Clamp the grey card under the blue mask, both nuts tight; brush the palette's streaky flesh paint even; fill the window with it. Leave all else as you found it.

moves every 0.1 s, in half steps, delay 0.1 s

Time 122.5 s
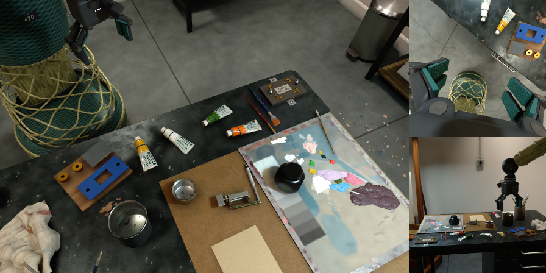C556 R437627405500600500429500430112e331513395

hold
B504500496
B515500484
B529499469
B542498456
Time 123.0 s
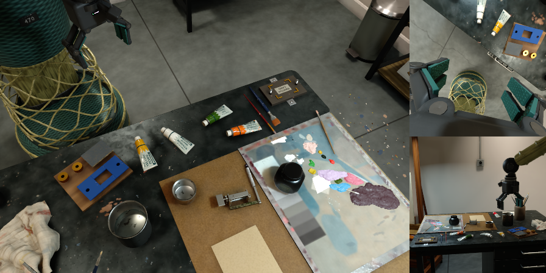C556 R436626395500600499426499433112e330513391

R500502496 B551498448
R498500497 B556497444
B558497440
B555497444
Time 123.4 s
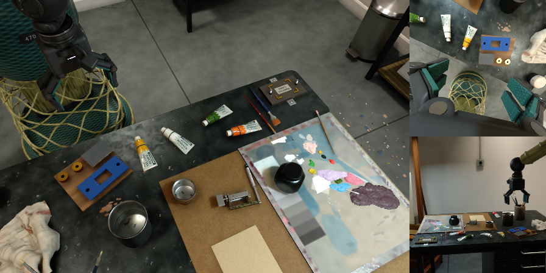C556 R430627359500600500415500447112e325513373

B548498451
B537499463
R500498504 B524499476
R502498503 B510500489
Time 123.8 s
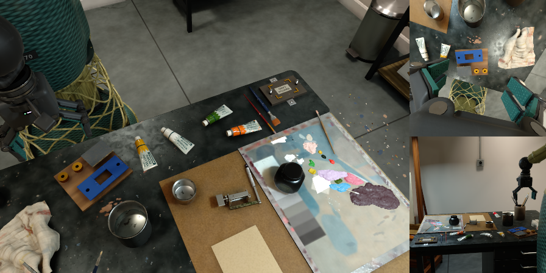C556 R424627335500600500410500457112e321513362

R503498505
hold
hold
hold
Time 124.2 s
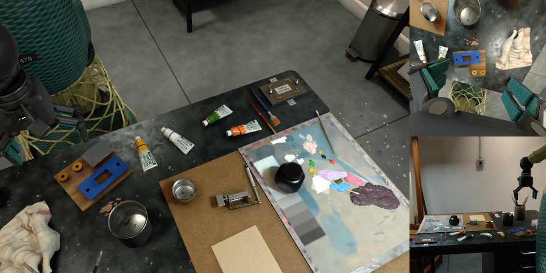C556 R423627334500600500410500457112e320513360

hold
hold
hold
R500504504500492500500
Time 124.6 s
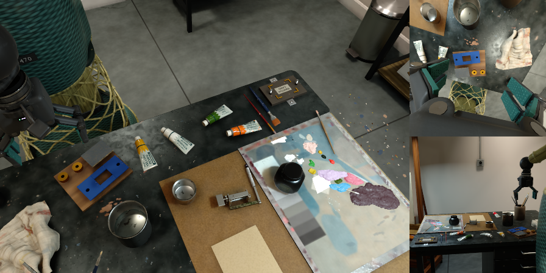C556 R423627334500600500410500457112e320513360

R501510509500482500500
R501516513501472502500
R502520515501466502500
R501520518501462502500
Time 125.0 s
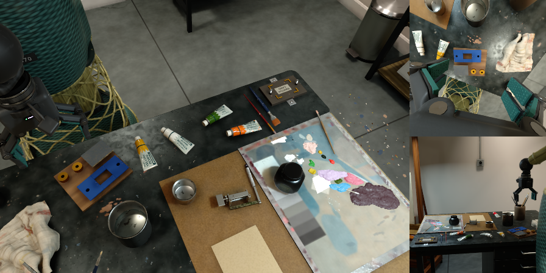C556 R424630337499600500419499441112e320515357

R501520518501460502496e495522468
R500520516502462499500
R500522516502464499491
R501520518501462502500
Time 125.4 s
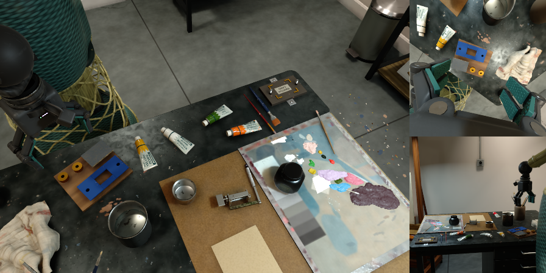C556 R424635340499600501440500420102e319519351

R502520520501462502493
R501522518501462502500
R501522518501462502492e502522473
R501520518501462502500e502522473
